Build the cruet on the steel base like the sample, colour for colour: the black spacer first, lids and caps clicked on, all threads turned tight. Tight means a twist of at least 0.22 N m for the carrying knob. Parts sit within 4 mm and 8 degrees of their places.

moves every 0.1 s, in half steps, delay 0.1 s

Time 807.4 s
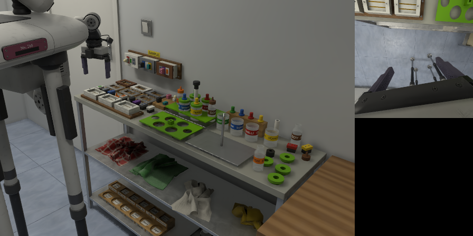C525 R418616605500600500591500458110e333580587

hold
B501499500
B502495500
B505489500
B507482500
B510477500
B512472500
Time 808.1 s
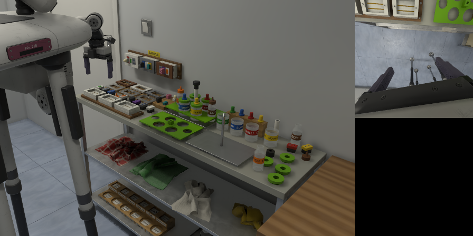C525 R422616605500600500591500458110e337580586

B514468500
B515463500
B516460500
B518457501
B519456501
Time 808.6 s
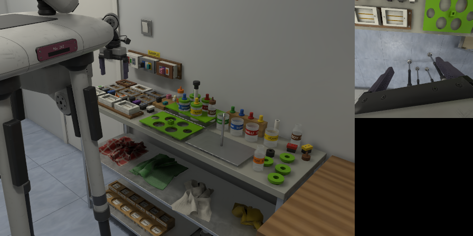C525 R440616604500600500591500458110e355580586

B520454500
B519454500
B519454500
B519455500
B518457500
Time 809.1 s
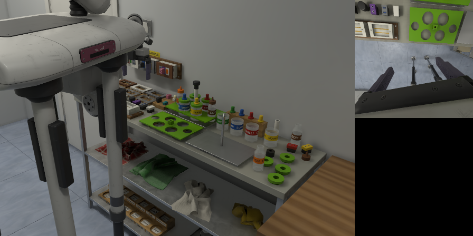C525 R464616603500600500591500458110e379580585

B517460500
B515463501
B514467500
B512471500
B510476500
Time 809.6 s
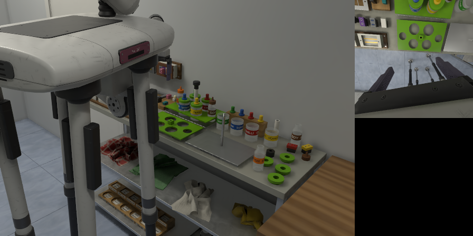C525 R485616602500600500591500459110e400579584

B508482500
B505488500
B503494500
hold
hold
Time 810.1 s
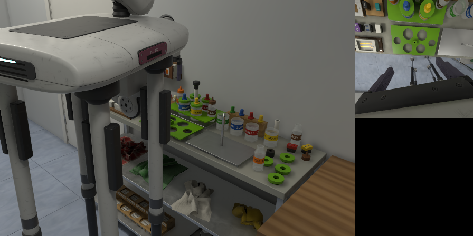C525 R495616602500600500591500459110e409579584

hold
hold
R503500498500500500460
R518504491500496500460
R540510480500492500460
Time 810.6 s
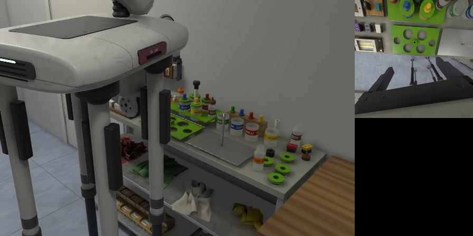C525 R495616602500600500591500459110e409579584

R566514467500488500500
R582518460500486500500e566486553
R596520454499484498460e584504574
R604524451499482498464e599510580
R607524449499480498500e613508575
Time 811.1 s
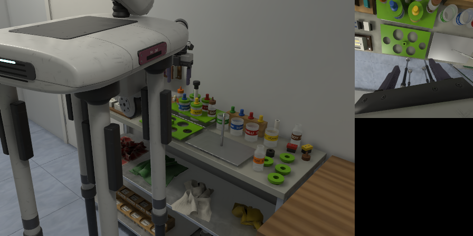C525 R511620594499600500595501468070e422576594

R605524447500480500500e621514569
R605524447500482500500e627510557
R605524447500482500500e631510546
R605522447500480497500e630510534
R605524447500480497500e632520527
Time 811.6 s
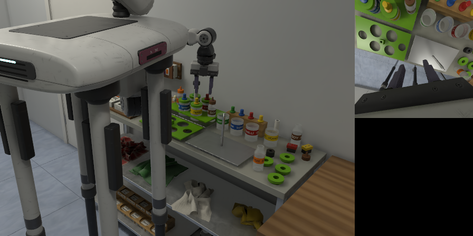C525 R537626582499600500599501484047e453578609

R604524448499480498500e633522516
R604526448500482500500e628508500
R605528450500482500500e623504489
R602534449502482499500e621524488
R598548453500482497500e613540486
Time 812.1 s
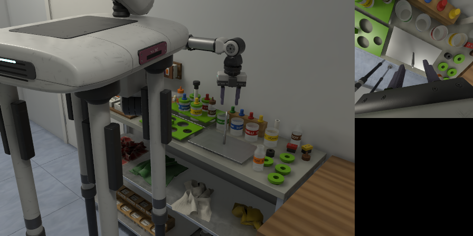C525 R563632569499600500600501501047e486581612

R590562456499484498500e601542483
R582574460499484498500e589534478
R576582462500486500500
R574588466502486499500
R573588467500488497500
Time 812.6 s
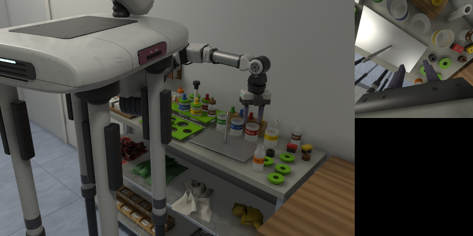C525 R586648557499600500599501515047e511590607

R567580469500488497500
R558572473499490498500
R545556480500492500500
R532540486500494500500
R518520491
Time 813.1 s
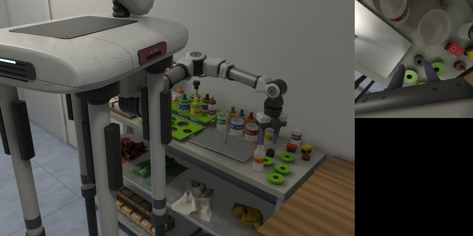C525 R601667550499600500597501524047e527599599

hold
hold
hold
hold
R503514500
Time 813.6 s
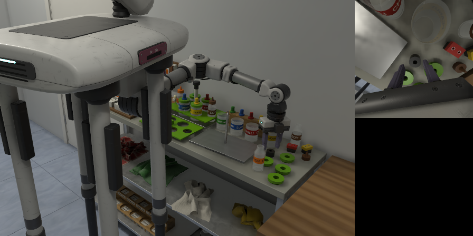C525 R604669549500600500597500526047e530601598

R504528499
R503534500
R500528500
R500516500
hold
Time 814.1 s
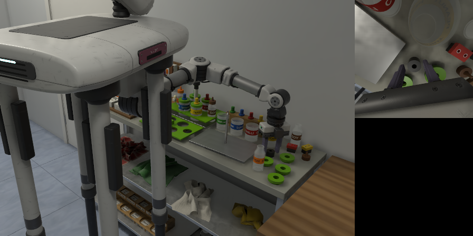C525 R604675549499600500597501526047e530604598

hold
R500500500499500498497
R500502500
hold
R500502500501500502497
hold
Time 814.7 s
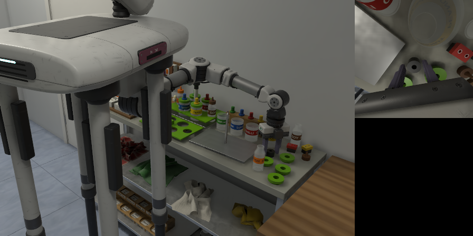C525 R604676549500600499597500526044e530604598

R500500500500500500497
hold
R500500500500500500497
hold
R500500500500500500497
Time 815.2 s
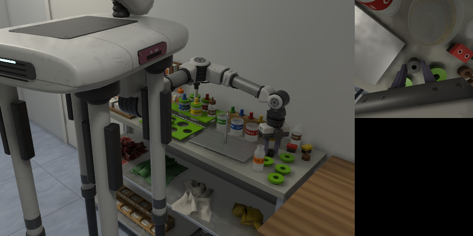C525 R604676549500600500597500526036e530604598

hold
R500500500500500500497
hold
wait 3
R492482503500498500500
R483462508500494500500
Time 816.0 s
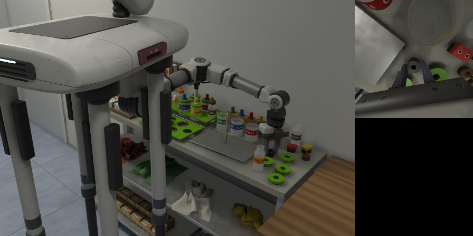C525 R604676549500600500597500526033e530604598

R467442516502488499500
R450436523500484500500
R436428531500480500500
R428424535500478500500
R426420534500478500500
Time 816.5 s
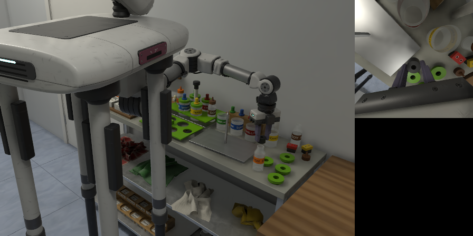C525 R593661554500600500593499537033e521596603

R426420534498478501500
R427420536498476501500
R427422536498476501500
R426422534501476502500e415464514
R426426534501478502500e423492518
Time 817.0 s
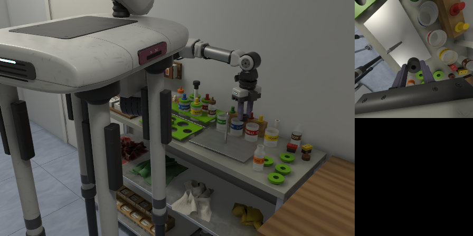C525 R574641563501600500583500555033e500584610

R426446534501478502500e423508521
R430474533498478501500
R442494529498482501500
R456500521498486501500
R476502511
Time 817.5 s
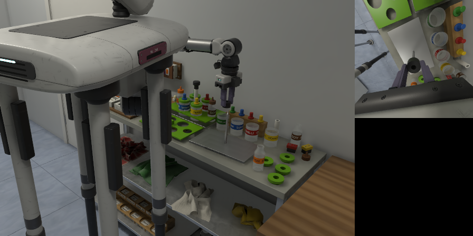C525 R557632570501600500573500569033e481584614

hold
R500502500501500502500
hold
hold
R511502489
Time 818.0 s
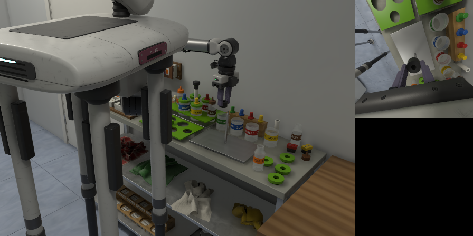C525 R555632571500600500571500571033e477584614

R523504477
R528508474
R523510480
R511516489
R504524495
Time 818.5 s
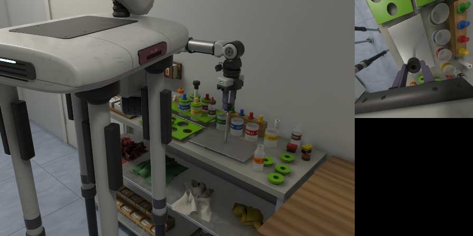C525 R560634567500600500571500571033e484583613

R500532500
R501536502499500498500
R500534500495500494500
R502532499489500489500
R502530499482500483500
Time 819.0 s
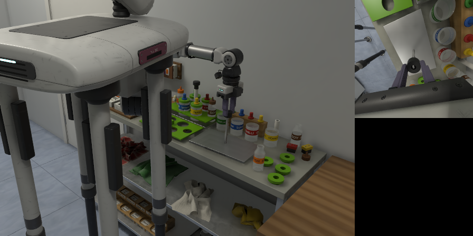C525 R561642566502600498571500571034e484587614

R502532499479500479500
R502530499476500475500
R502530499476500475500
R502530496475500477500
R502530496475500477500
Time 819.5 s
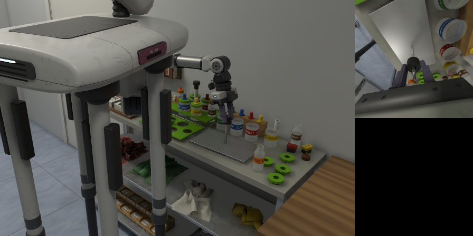C525 R561650566521596480571500571034e471602619

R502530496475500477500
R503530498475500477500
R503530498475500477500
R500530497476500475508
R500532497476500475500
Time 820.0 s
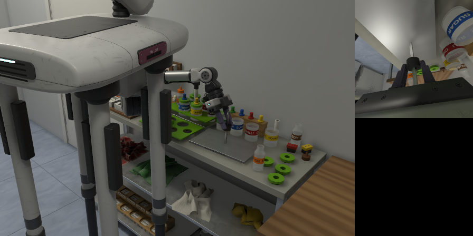C525 R561657566539583460571500571034e456623617

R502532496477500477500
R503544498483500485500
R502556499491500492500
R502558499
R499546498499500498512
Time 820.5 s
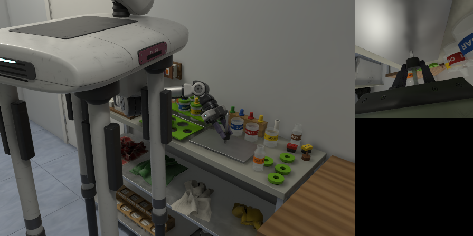C525 R562668565551570449571500571033e446643610

R500526500
hold
hold
R498500501
hold
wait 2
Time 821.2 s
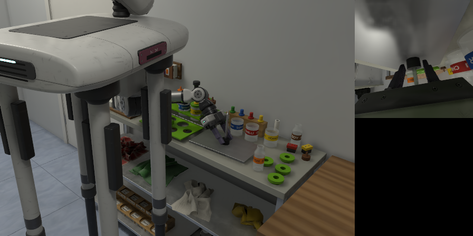C525 R562673565551570449571500571045e444646609

R490484510
R475470524e475492494
R455464540501498502500e452488486
R436468549
R418476558502498503500
R407482563502498503497
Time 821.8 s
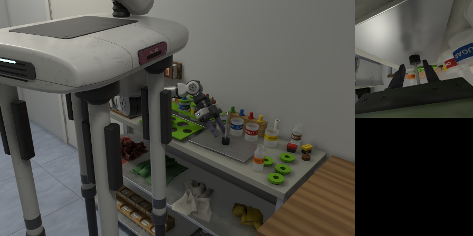C525 R554667572551570450570500571045e436644606

R403488564504496505500
R401490565504496505500
R401494565504498505500
R401496565502498503497
R401500565504498505500
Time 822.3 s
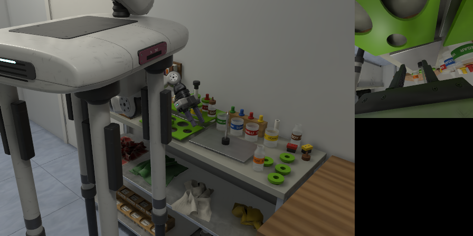C525 R529663588550573454568500573042e415641594

R401502565504496505500
R409502559504496505500
R421502551
R439502539502498503500
R457502530
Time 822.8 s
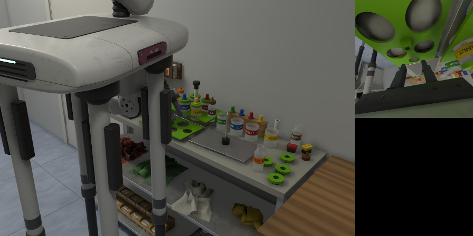C525 R506663602550575457566500575039e403638581

R478500517
hold
hold
R500500500
hold
R498510501
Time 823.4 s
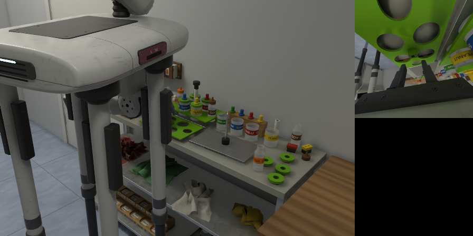C525 R500663606549576458566500576039e401638579

R501526504
R501536504
R500536503
R498526501
R500514500501500502500
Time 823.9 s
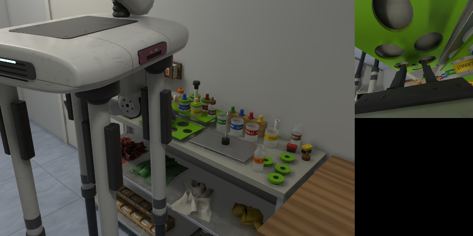C525 R500670607549576458565500576039e402641578

R500504500
hold
R500500500500500500461
hold
R500502500
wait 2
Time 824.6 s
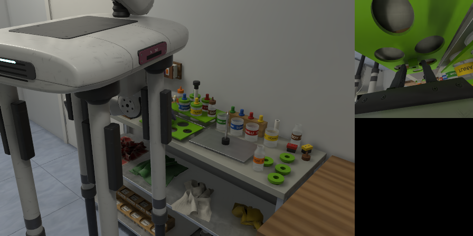C525 R500671607549577458566500576039e402641578

hold
hold
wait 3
R504480499
R509460496
R524438489
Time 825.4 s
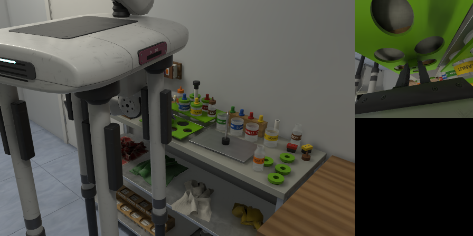C525 R501669607549577458565500576022e402641578

R539428482500498500500
R553418477
R561414474
R565414470499498498500
R571418468
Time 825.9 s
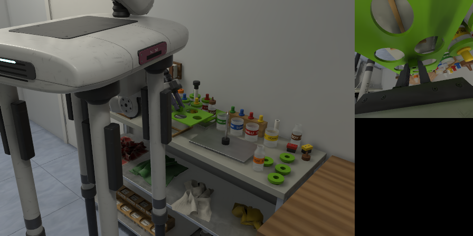C525 R512650602549577459565500576022e406631587

R576422467499498498500
R579428465500498500500
R580434464
R585442463499498498500
R592464459499496498500
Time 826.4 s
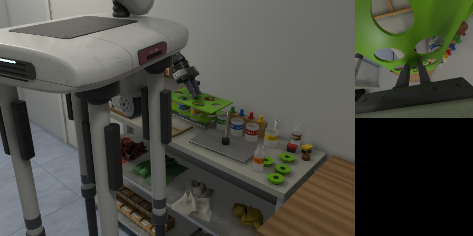C525 R532632593549577460563500577022e418618601

R596486457
R590502459
R579504465499498498500
R562506475
R544506482
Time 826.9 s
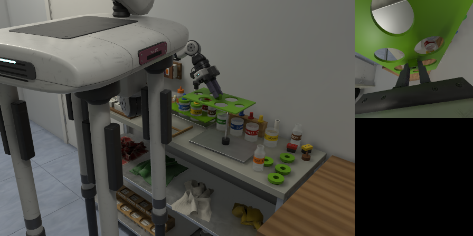C525 R554629584550576460562500579022e436609612

R524506492502498499500
R508502497
hold
hold
hold
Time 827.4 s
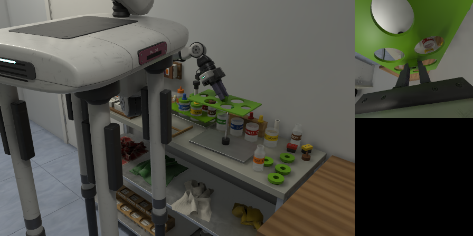C525 R558630582551577461561500579022e441608614

R503500480
R507500460
R511502439
R512502433
R511506441498502501500
R507508460
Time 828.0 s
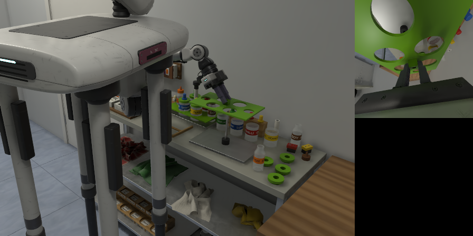C525 R560631572551577461561500579022e444605614

R503516480
R500524493
R500530500
R500536500
R500546500
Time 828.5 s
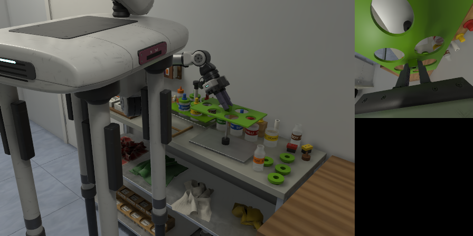C525 R561635567551577460561500579022e446605615

R500558500
R500572500
R499584498
R499584498e497528500
R499578498
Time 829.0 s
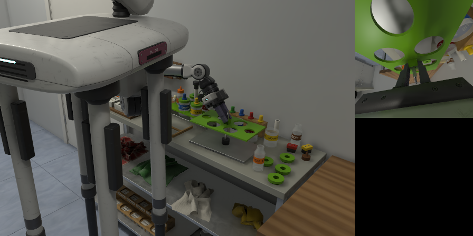C525 R561651567551577460561500579022e445612615

R500562500
R500546500500500500514
R500524500
hold
hold
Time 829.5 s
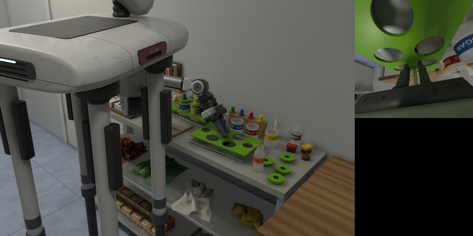C525 R561666567551576460561500579022e445617615

hold
hold
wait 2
R489484509
R479464516
R482438516503500500500
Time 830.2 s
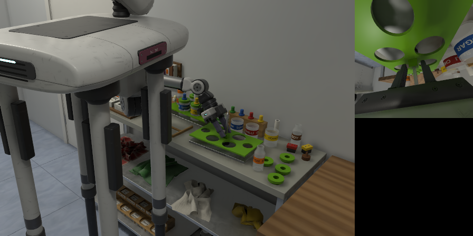C525 R560665567550577460562501579036e444617615

R494418509504500502500
R510402500504500505500
R522396493503500508535
R536406485507500510500
R547428479509498511500
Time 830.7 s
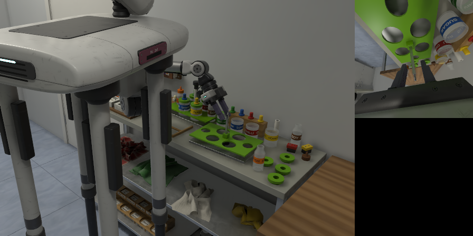C525 R560644568548579462561500579036e445605615

R564478469512498516500
R579528462515498519500
R587558459517498522500
R587562459517498522500
R587562459517498522500
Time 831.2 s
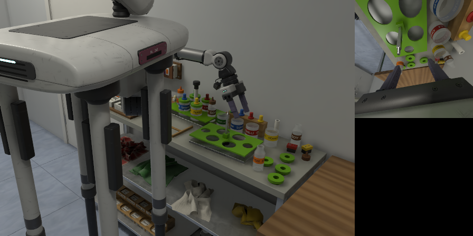C525 R576641561536589472560501580071e474587615

R587562459519498521500e655512469
R587562459519498521500e652530462
R587564459517498522500e645524447
R585562460517498522500e641516430
R585560460517498522500
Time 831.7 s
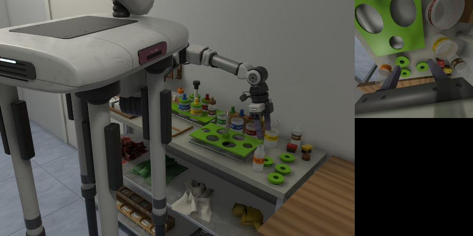C525 R598656551519597486559501581071e512588606

R578556463516498521500
R568550468513498517500
R552538475513498513500
R538528484509500508500
R521516491504500505500
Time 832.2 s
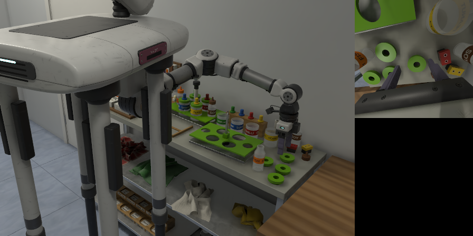C525 R616668542502600498558501582071e539594587

R509506498501500502500
R500500500
hold
hold
R504514502
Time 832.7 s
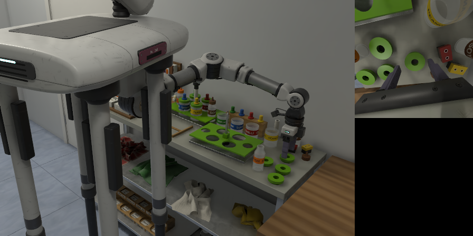C525 R619670541500600500558500582071e542596584

R504526502
R503532500
R501526502
R501516502
hold
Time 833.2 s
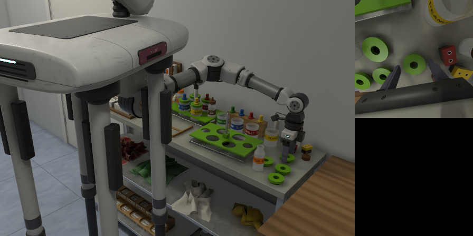C525 R620675541500600500558500582071e543599584

hold
R499500498500500500460
R499500498500500500460
R500500500500500500460
hold
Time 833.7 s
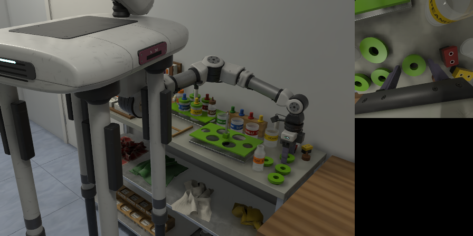C525 R620676541500600500558500582071e543599584

R500500500500500500460
R500500500500500500460
R500500500500500500490
R500500500500500500490
R500500500500500500490
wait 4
R498484504
R496466511
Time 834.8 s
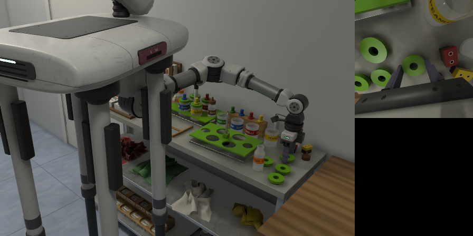C525 R620676541500600500558500582055e543599584

R491448524
R488440537
R485430549
R479426559
R475436569
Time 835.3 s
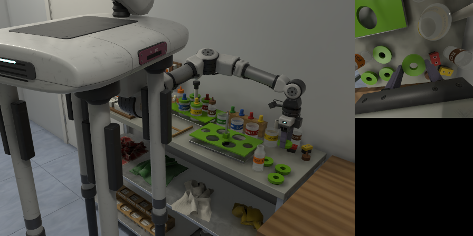C525 R617662550500600500558500582055e538593588

R473450576
R476466577
R477478568
R483488553
R486492538
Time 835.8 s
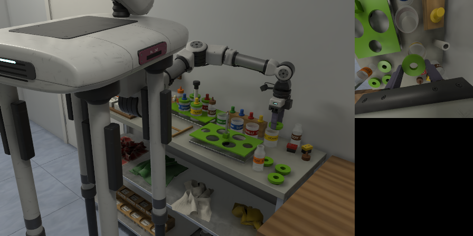C525 R610652567500600500558500582055e527587596

R493496520
hold
hold
R503512500493500490500
R506522501485500481500
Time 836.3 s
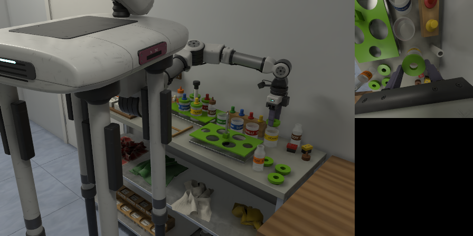C525 R609651571500600500558500582055e524586598

R504528502481498475500
R502524499481500475500
R499518498488500481500
R498514501
R497508502500500500500
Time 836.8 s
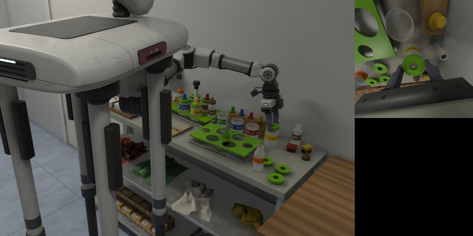C525 R610657571518598488558500582055e515593606

R495506504501500504500
R495504504507500510500
R497506502513500517500
R498506501516500521500
R497506500514500522500
